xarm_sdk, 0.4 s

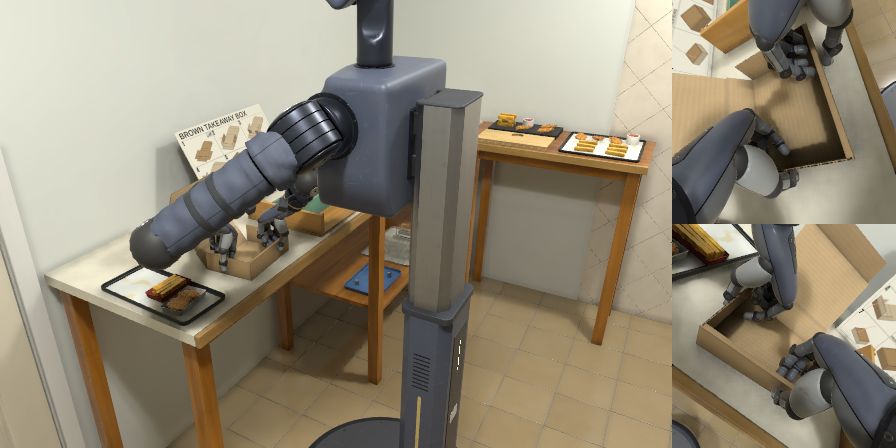R 364 -42 899, -1 -1 -100, 99 12 -1, 12, tips 15 33 123, 21 58 121, 3 63 122, -13 56 115, -25 56 108. L 432 70 878, -9 23 -97, -37 89 25, 12, tips 14 -25 125, 16 -61 124, 6 -43 73, -10 -41 64, -21 -39 59. Base. Camera -468 1006 1591, 47 -77 -43, -86 -51 -2
right.set_servo_cartesian([363.6, -42.1, 899.2, -179.4, 0.5, 96.8])
right.set_gripper_position(109)
right.move_thumb(14.6, 33.1, 122.9)
right.move_index(21.4, 57.7, 121.0)
right.move_middle(2.9, 63.2, 121.7)
right.move_ring(-13.1, 56.2, 115.0)
right.move_little(-25.2, 56.0, 107.9)
left.set_servo_cartesian([432.2, 70.4, 878.3, 165.4, 0.3, -157.5])
left.set_gripper_position(107)
left.move_thumb(14.2, -24.9, 124.5)
left.move_index(15.8, -60.6, 123.6)
left.move_middle(6.1, -43.4, 73.0)
left.move_ring(-9.7, -40.7, 64.5)
left.move_little(-21.4, -39.0, 58.6)
base.move(0.0, 0.0, 0.0)

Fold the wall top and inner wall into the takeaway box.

right.set_servo_cartesian([349.0, -37.9, 933.1, -175.4, 0.4, 96.7])
right.set_gripper_position(281)
right.move_thumb(14.6, 23.1, 123.9)
right.move_index(21.5, 70.1, 125.6)
right.move_middle(3.8, 70.2, 125.4)
right.move_ring(-12.2, 70.9, 121.7)
right.move_little(-27.0, 73.3, 108.8)
left.set_servo_cartesian([431.5, 71.0, 875.1, 165.1, 0.2, -157.6])
left.set_gripper_position(117)
left.move_thumb(15.0, -26.3, 124.4)
left.move_index(14.8, -65.7, 125.0)
left.move_middle(6.0, -43.4, 73.1)
left.move_ring(-9.7, -40.8, 64.5)
left.move_little(-21.2, -39.0, 58.9)
